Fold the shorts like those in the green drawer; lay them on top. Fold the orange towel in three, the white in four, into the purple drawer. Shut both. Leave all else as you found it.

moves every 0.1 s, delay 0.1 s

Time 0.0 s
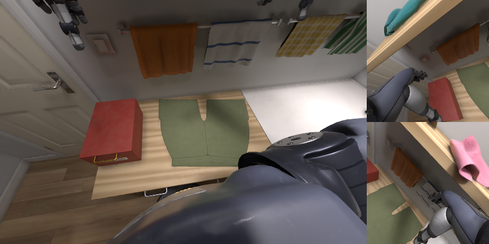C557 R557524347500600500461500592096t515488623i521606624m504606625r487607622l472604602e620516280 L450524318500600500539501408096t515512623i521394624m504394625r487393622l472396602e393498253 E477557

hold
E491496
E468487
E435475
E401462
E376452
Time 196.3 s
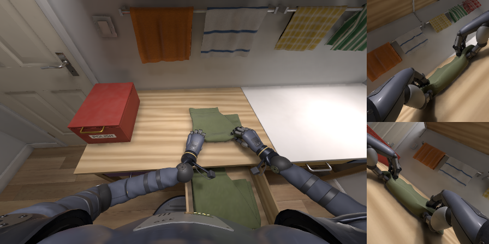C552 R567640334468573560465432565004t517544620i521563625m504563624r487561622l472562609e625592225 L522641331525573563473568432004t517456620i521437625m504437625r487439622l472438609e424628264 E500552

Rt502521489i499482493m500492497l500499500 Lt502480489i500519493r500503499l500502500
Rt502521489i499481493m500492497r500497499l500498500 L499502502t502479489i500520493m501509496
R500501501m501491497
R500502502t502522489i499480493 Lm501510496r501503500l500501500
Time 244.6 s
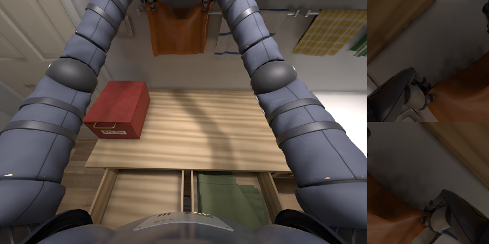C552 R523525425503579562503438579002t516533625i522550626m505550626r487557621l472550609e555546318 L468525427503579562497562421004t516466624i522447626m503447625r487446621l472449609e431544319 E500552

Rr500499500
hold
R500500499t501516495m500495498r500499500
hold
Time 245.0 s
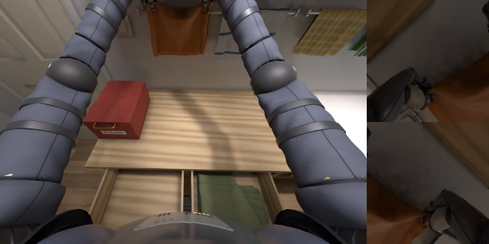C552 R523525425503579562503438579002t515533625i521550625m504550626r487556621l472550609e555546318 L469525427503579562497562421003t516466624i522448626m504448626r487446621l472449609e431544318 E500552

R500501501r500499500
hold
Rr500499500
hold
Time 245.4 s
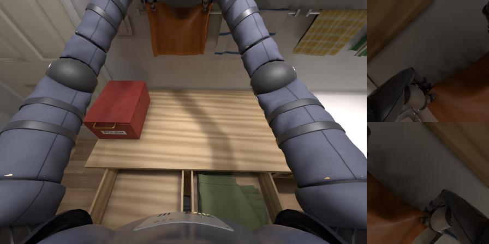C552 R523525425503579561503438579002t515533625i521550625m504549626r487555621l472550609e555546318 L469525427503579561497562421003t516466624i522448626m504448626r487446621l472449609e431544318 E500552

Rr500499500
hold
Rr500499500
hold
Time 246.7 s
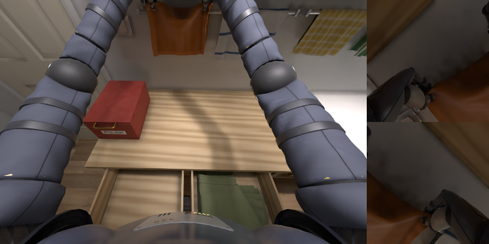C552 R523525425503579562503438579001t515533625i521550625m504549626r487552621l472550609e555546318 L469525427503579562497562421003t516466624i523448626m504448625r487446621l472449609e431544318 E500552

R501503492t504538481 L499503492t504464482i496522489
R501504493m501489494r500498499 L498503493i497523489m500511494
R501504494r500499500 L499504494t504464482
R501505494i497477489 L499504494m500512494
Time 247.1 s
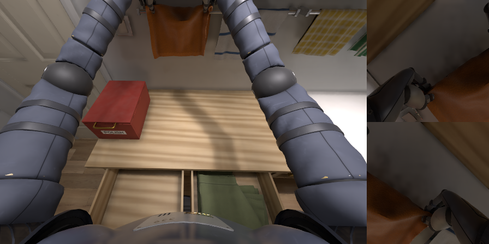C552 R523527422503579562503438579000t516535624i521551626m503549626r488547619l473550609e558550318 L468527423503579562497562421002t516465624i522448626m505448626r488447620l473450609e427546318 E500552

R501506495m502488494e507505500 L499504495
R501506496 L499505496
R501507497t504538482 L499506497
R500507497t504538481 L499506497m496511494
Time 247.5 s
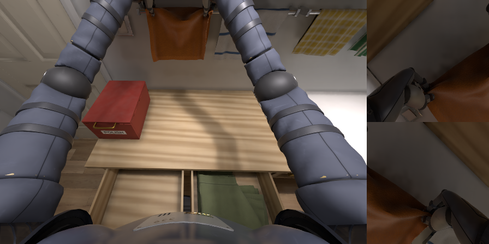C552 R523529420503579562503438579000t516535624i522550626m504548626r488547620l473550609e561552318 L468529422503579562497562421002t517465624i522448626m509449626r488447620l473450609e425549317 E500552

R500507497 L499506497
R501507497 L499506497
R501508497 L500507497t504463482i497524488m501512494
R500508498 L500507498
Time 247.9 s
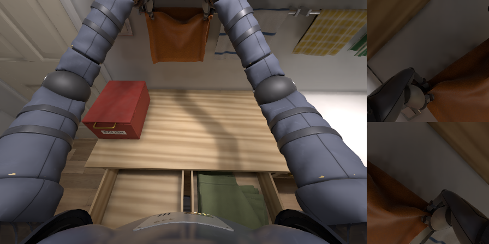C552 R524533419503579562503438579000t516535625i522550626m504549626r488547620l473550609e562556318 L467532421503579562497562421002t515465624i522448626m502449626r488448620l473450609e423551317 E500552

R500509499 L500507499
R500509499 L499507499
R500510499 L500508499
R500508500 L500506500i497525488
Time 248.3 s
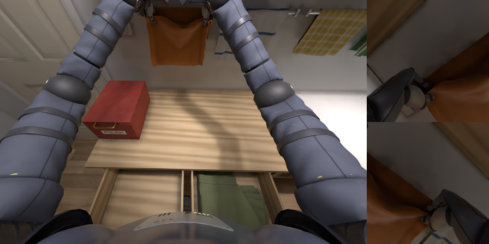C552 R524537418503579561503438579000t516535625i522550626m504549626r488547620l473550609e563559317 L467535420503579562497562421002t515465624i521448626m502449626r488448620l473450609e422554317 E500552

L500503500
hold
R500500499 Lm503512494
Lt505462481
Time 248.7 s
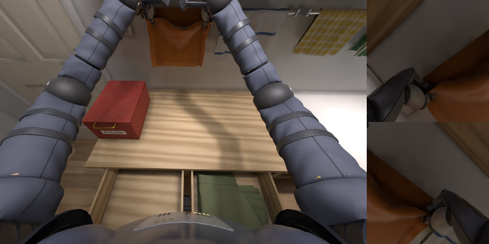C552 R523538418503579562503438579000t516535625i522550626m504549626r488547620l473550609e564560317 L467536420503579562497562421002t515465624i522448626m502449626r488448620l473450609e421555317 E500552

hold
R501500500
hold
hold
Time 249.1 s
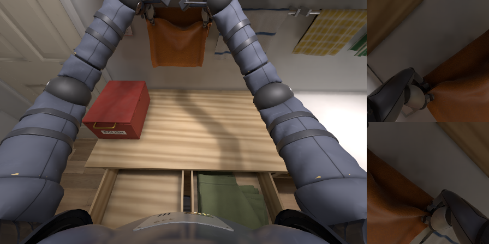C552 R524538418503579562503438579000t516535625i522550626m504549626r488547620l473550609e564561317 L467536420503579562497562421001t515465624i522448626m501450626r488448619l473450609e421555317 E500552

hold
hold
hold
hold
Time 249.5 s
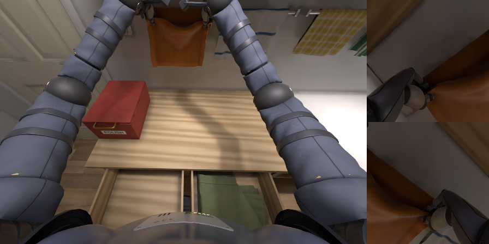C552 R524538418503579561503438579000t516535625i522550626m504549626r488547620l473550609e564561317 L467536420503579562497562421002t516465624i522448626m502450626r488448619l473450609e421555317 E500552

hold
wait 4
R500499500
R500496500 L500496500
R500492501 L500492501
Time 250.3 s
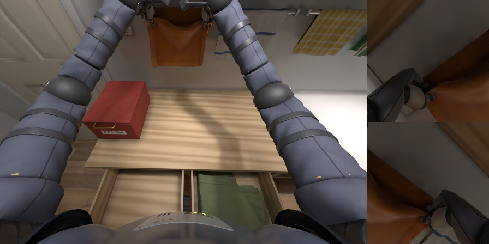C552 R524538418503579561503438579000t516535625i522550626m504549626r488547620l473550609e564560317 L467536420503579562497562421002t516465624i522448626m502450626r488448619l473450609e421555317 E500552

R500489501 L500489501
R500490501 L500490501
R500494500 L500494501
R499498500
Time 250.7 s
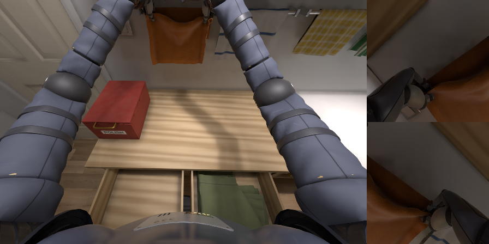C552 R524535419503579561503438579000t516535625i522550626m504548626r488547620l473550609e563558317 L467532421503579562497562421001t516465624i522448626m502450626r488448619l473450609e423552317 E500552

hold
hold
hold
hold
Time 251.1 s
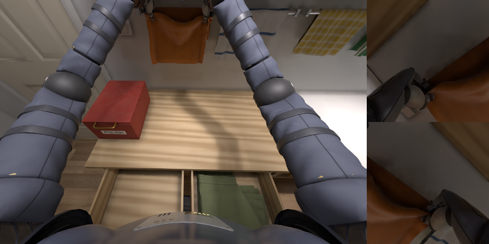C552 R524534419503579561503438579000t516535625i522550626m504549626r488547620l473550609e562557317 L467532421503579562497562421001t516465624i522448626m502450626r488448619l473450609e423552317 E500552

R500499499
hold
hold
hold
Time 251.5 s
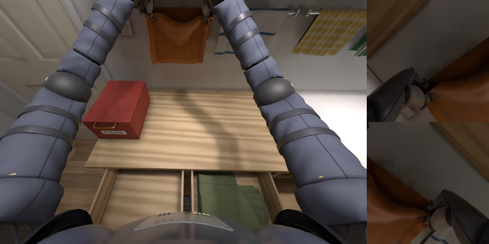C552 R523534419503579561503438579000t516535625i522550626m504549626r488547620l473550609e562557317 L467532421503579562497562421001t516465624i522448626m502450626r488448619l473450609e423552317 E500552

L500499499
hold
R500497500 L500498501
R500494502 L500495503
R500491503 L501493503
R500491504 L501493503
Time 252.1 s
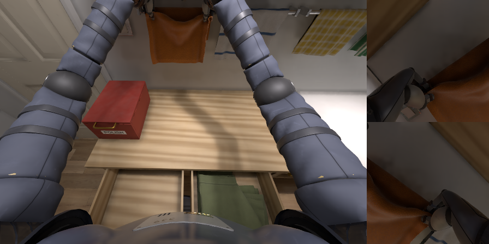C552 R524533419503579562503438579000t516535625i522550626m504549626r488547620l473550609e562556318 L467532421503579562497562421001t516465624i522448626m502450626r488448619l473450609e424551317 E500552

R500491504 L501494504
R500491505 L500493505
R499491505 L501493506
R499493506 L501494506
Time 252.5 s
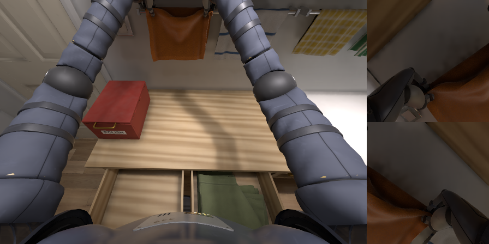C552 R524529421503579561503439579000t516535625i522550626m504549626r488547620l473550609e560552318 L467528423503579561497561421001t516465624i522448626m502450626r488448619l473450609e426548318 E500552

R500493507 L501495507
R500495507 L501495507
R499497506 L502497506
R500499505 L501501505
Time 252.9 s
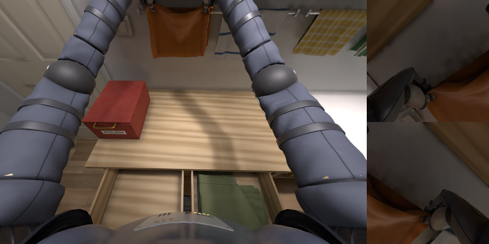C552 R523526424503579561503439579000t516535625i522550626m504548626r488547620l473550609e557548318 L468526426503579562497562421001t516465624i522448626m502450626r488448619l473450609e430545318 E500552

R500502504 L500503505
R500504504 L500504505
R500505504 L500506505
R500506504 L500508505
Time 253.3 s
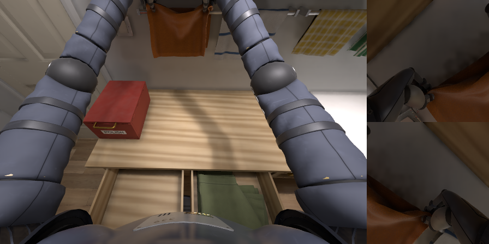C552 R523526426503579562503438579000t516535625i522550626m504548626r488547620l473550609e556547319 L468526428503579562497562421001t516465624i522448626m502450626r488448619l473450609e431544319 E500552

R500507504 L499508505
Rt504538481
R501506505
hold
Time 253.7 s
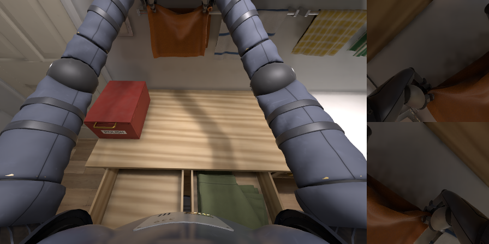C552 R523527426503578562503438578000t516535625i522550626m504548626r488547620l473550609e556547319 L468526428503578562497562422001t516465624i522448626m502450626r488448619l473450609e432544319 E500552

hold
hold
hold
hold
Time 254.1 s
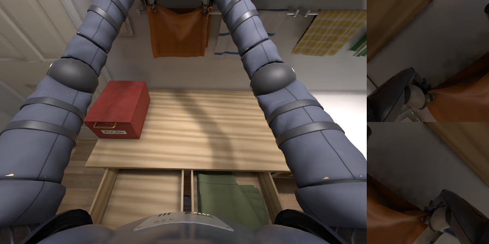C552 R523527426503578562503438578000t516535625i522550626m504548626r488547620l473550609e556547319 L469526428503578562497562422001t516465624i522448626m502450626r488448619l473450609e432544319 E500552

hold
hold
hold
hold
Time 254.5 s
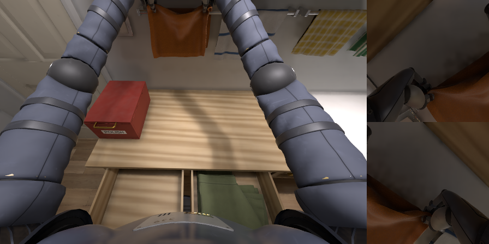C552 R523526426503578562503438578000t516535625i522550626m504548626r488547620l473550609e556547319 L469526428503578562497562422001t516465624i522448626m502450626r488448619l473450609e432544319 E500552

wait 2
R500504504 L499505504
R500503503t504537482 L500503503t504463482
R500504502t502531487i498484492m501493495r500502501l499502500 L500503502t503470488i498518492m503508496r500499501l499498500
R501505501t500516496i499498499m501501498r499506501l499505501 L500504501t501485496i499503499m502502498r499497502l499495500
R501505500t499502500i500507500m500510500r499509501l499509501 L499505500t500498500i500495499m502492500r499493502l499493500
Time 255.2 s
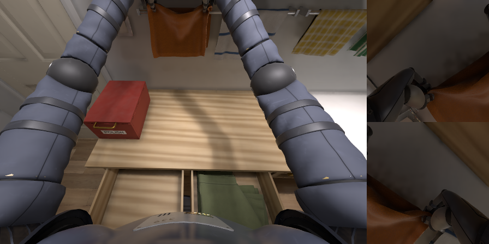C552 R523527425503579562503438578000t515536624i520551626m503549626r488548620l473551609e556547318 L469526428503579562497562422002t515465624i520447626m503449626r488448620l473449609e432544319 E500552

R501505500t500502500m501506499r499507501l499506500 L499505500t500498500i501498499m501495499r499496501l500493500
R501506500t500496500i501508499m500509499r500509501l500507500 L500505500t499503500i501493498m501491499r500494500l499493500
R501505499t500497500i500505499m500504500r500504501l500504500 L500504500t499502500i500496498m501495499r500498500l500495500
R500504499t500493499i500508498m500507500r500506500l500506500 L500504499t499506499i500492498m501492499r500495500l500494500
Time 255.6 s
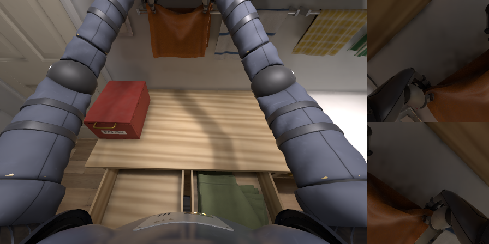C552 R523528424503579562503438579008t515536625i521559625m504559625r487558621l472560609e557549318 L469527427503579562497562421009t515465625i521441625m504441625r487441621l472440609e431545319 E500552

R500503499i500506499m500506501r500504500 L500503499m501494500l500495500
R500503498t500495500i500507499m500508500r500505500l500505500 L500502498t500504500i500493499m500493500r500495500l500495500
R500503498t500495500i500507500m500509500r500506500l500506500 L500502498t500505500i500496501m500493500r500494500l500494500
R500503498t500496501i500502501m500508500 L500502498i500499502m500494500
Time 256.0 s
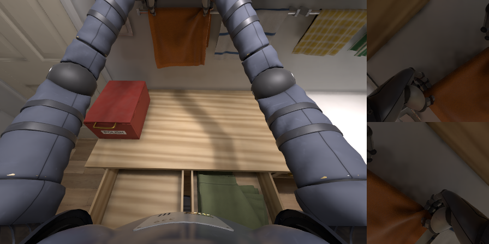C552 R523529423503579562503438579021t515530624i521567624m504565625r487564621l472565609e558550318 L469528426503579562497562421022t515470624i521433624m505433625r487436621l472434609e429547318 E500552

R500502498t500495500i500502501m500508500r500505500l500506500 L500502498t500505500i500498501m500497500r500495500l500495500
R500502498i500500501 L500502498i500499501m499501501
R500503498t500495500i500503501m500505501r500505500l500505500 L500502498t500505500i500496500m499499501r500495500l500495500
R500503498m500500501 L500502498i500496500
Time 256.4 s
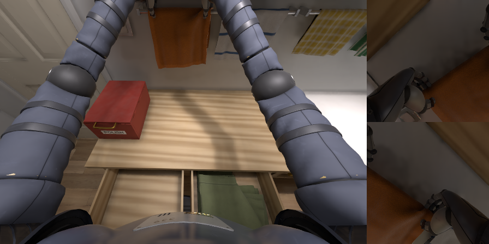C552 R523530422503579562503438579032t515525624i521570625m504574624r487569621l473572609e559552318 L468529425503579562497562421031t515475624i521430625m504429625r487431621l473429609e428548318 E500552

R500503498t500495500i499505500m500501500r500505500l500505500 L500503498t500505500i500495500m500497500r500496500l500496500
R500503499m500499500l500503500 L500503498i500495500m500497500r500497500l500497500
R500503499t500496500i499505500m500502500r500504500l500504500 L500503498t500504500i500495500m500496499r500496500l500496500
R501503498t500496500i500505500m500503500r500504500l500503500 L500503498t500504500i500494500m500496499r500496500l500496500
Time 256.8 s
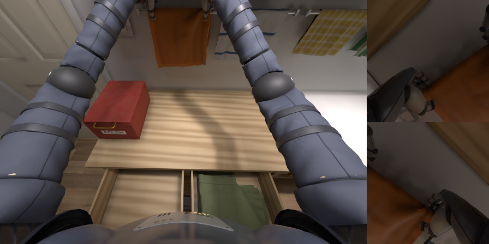C552 R523530421503579562503438579041t515520624i521575625m504575625r487574621l473577609e559553318 L469530424503579562497562421041t515480624i521424625m504425626r487426621l473424609e427549318 E500552

R501503498t500495500i500506500m500504500r500505500l500504500 L500503498t500504500i500495499m500496499r500496500l500496500
R500503499t500496500i500505500m500504500r500504500l500504500 L500502499t501505500i499494500m500495500r500496500l500496500
R500503499t500495500i500505500m500505500r500504500l500504500 L500502499t501505500i499494500m501495500r500495500l500496500
R500503498t500496500i500505500m500505500r500504500l500504500 L500502498t500505500i500498500m501495500
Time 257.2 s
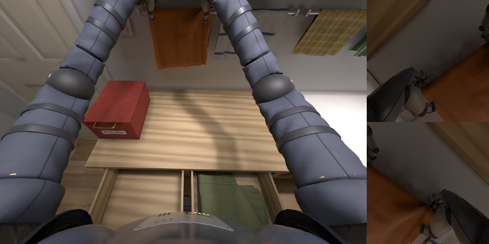C552 R523531420503579562503438579051t515515624i521581625m504580625r487580621l473582609e560555318 L468530423503579562497562421052t515485624i521418625m504419625r487421621l473419609e426550318 E500552

Rm500504500e505500499 L500502498t500503500m500499500r500497500l500497500
R500502500 Li501502500
hold
Ri501500500 Lm500502500
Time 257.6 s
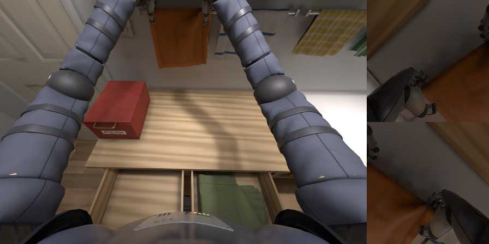C552 R523532419503579562503438579058t515512624i521585625m504585625r487583621l473585609e562555318 L468531422503579562497562421057t515488624i521417625m504416625r487418621l473415609e425551318 E500552

Ri501499500m500499501 Li500501500
Ri501498500 Lm500502501
Ri500498500m500498501 Li500502500
Ri500498500
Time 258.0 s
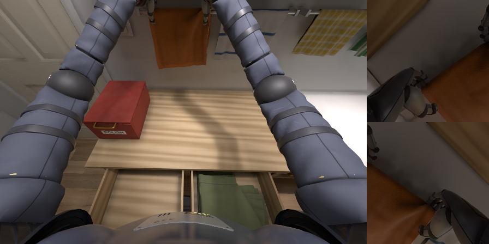C552 R523532419503579562503438579058t515512624i522585625m504584626r487583621l473585609e562555318 L468531422503579562497562421057t515489624i521417625m504417625r487417621l473415609e425551318 E500552

Ri500498500
Ri500497500m501498500
Li499501501
Rm500497499
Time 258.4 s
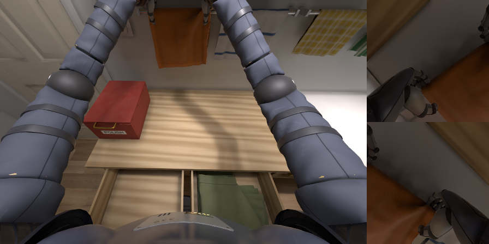C552 R523532419503579562503438578057t515511624i521583625m504584626r487583621l473585609e562555318 L468531422503579562497562421056t515489624i521418625m504417626r487417621l473415609e425551318 E500552

Ri499498500
Ri499498500 Li500501500m500502500
hold
Lm500502499
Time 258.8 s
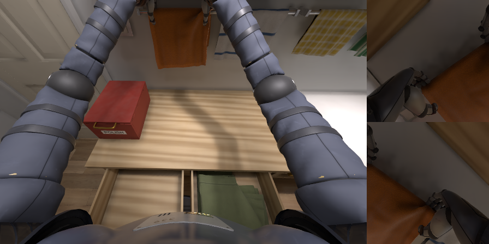C552 R523532419503579562503438578056t515511624i521582625m504582625r487583621l473585609e562555318 L468531422503579562497562421056t515489624i520418626m504418626r487417621l473415609e425551318 E500552

hold
Li500501499
Lm500501500
hold
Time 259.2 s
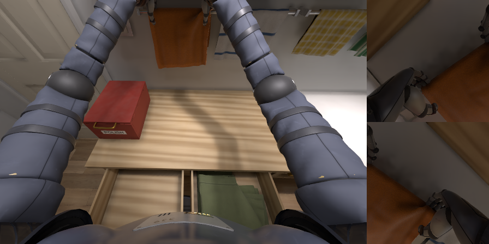C552 R523532419503579562503438578056t515511624i521582625m504582625r487583621l473585609e562555318 L468531422503579562497562421055t515489624i521418625m504418625r487417621l473415609e425551318 E500552

Li501500500
Rm500499500
Rm500499501
Ri500499500 Lm500501500
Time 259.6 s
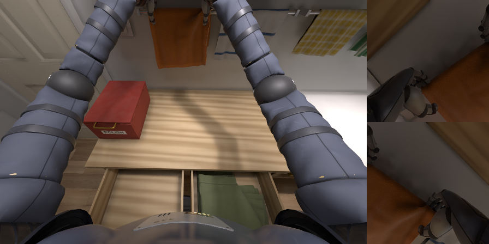C552 R523532419503579562503438578056t515511624i521582625m504582625r487583621l473585609e562555318 L468531422503579562497562421056t515489624i521418625m504418625r487417621l473415609e425551318 E500552

hold
Lm500501500
Rm501500500 Lm500500501
Ri501499501 Li499500500
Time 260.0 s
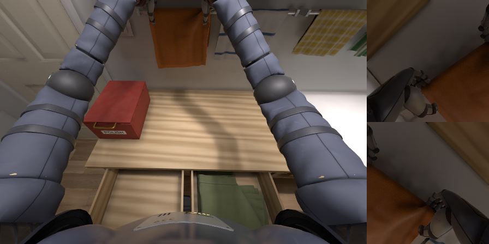C552 R523532419503578562503438578056t515511624i521582625m504582626r487583621l473585609e562555318 L468531422503579562497562421056t515489624i522418625m504418625r487417621l473415609e425551318 E500552

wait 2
Ri500499500 Lm500501499
hold
R500502502t500501500i500500499r500496500l500496500 Lt500498500i500501500r500505500l500505500
R500501504t501506500i500498499m499498499r500494500l500494500 L500501503t500493500i500503500m500502500r500506500l500507500
R500500506t500501500i499500500m499500500r500496500l500496500 L500501506t500497500m500504500r500503500l500503500
R500500507t500505500i499497500m500498500r500496500l500496500 L500501507t500496500m500501500r500503500l500503500
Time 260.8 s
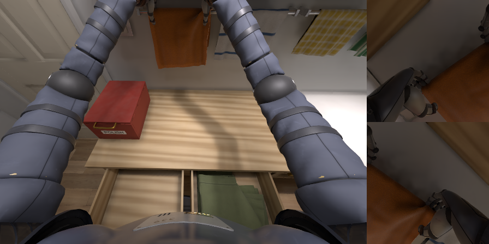C552 R523532420503578562503438578055t515512624i521582625m505582625r487581621l473583609e561555318 L468531422503579562497562421055t515488624i521418625m504418625r487420621l473418609e426551318 E500552

R501500508t500502500i500496500m500496500r500499500l499500500 L501501507t500501500m500501500r501500500l499500500
R501501507t500504500i500497500m500499500r500498500l500498500 L500502506t500499500r500503500l500503500
R500502506t500500501i500499500m500499500 L500502506t500495500i500503500m500502500
R500502506t500501500i500499500r500496500l500496500 L500501506t500497500i500505500m500505500r500501500l500501500
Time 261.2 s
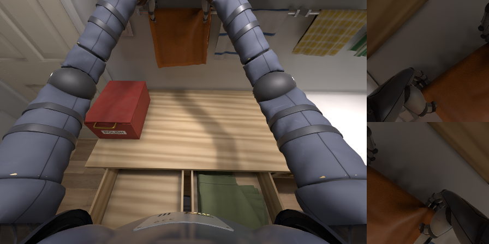C552 R523531422503579562503438578047t515517624i521578625m504578625r487577621l472579609e560553318 L469531425503579562497562421050t515484624i521420625m504420625r488423621l472421609e428550318 E500552

R500502506t500505499i500496500m500498500 L500502506t500497500r500502500l500502500
R500502506t500503499i500495500m500496500r500498500l500499500 L500502505i500505500m500504500l500501500
R500502505t500504500m500496500r500498500l500499500 L501503504t500497500i500505500m500504500r500503500l500503500
R500502505i500495500m500496500l500499500 L501503504m500505500r500503500
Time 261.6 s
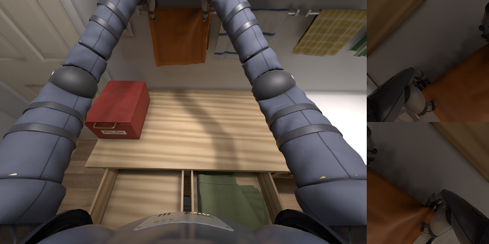C552 R523531424503579562503438579042t515520624i521576625m504577625r487574622l472575609e559552318 L468531427503579562497562421043t515481624i521423625m504423625r487425622l473424609e429549318 E500552

R501503505t500503500i500495500m500496500r500497500l500497500 L500503505t500496500i500505500r500504500l500503500
R501503504t500502500i500495500m500496500 L500503504i500505500m500505500
R500503504t500503500i500495500m500496500r500497500l500496500 L500503503t500497500i500505500m500505500r500505500l500503500
R500503503m500496500r500497500 L500502503i500505500m500505500r500504500
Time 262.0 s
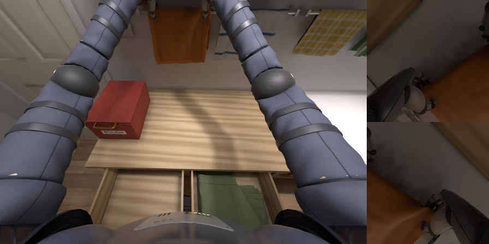C552 R523531425503578562503438578036t515523624i521573625m504574625r487572621l473573609e558551318 L469531428503579562497562421036t515477624i521427626m504426625r487427622l473426609e430548319 E500552

R500503502m500496500 Lt500498500i500503500m500501500r500506500l500504500
Rt500502500m500499500r500495500l500497500 Lt500501500m500502500r500503500l500501500
R500503501t499500500i500498500m500499500r500498500l499500500 L501500500t500498499i500503499m500502499r500507499l500505500
Rt500501500r500495500l500497500 Lt500494499i500506499m500504499
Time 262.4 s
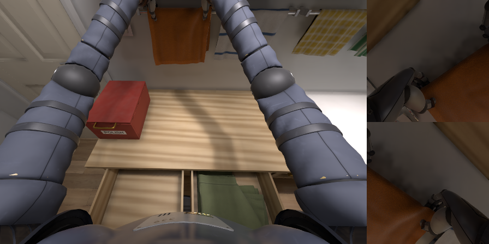C552 R523531426503578562503438578032t515525624i521571626m504572625r487570622l473570609e557550318 L469532429503579562497562421032t516475624i521429626m504428626r487429622l473430609e431548319 E500552

Rt500505499i500495499m500498499r501498499 Lt500489498i500508499m500504499
Rt500501500i500498500m500499500r500497500l500499500 Li500507499r501504499
Rt500504499i500496499m500498499r500498499l500499500 Lm500504499l500502500
Rt500506499i500494499m500497500l500499500 Lt500499500l500502500
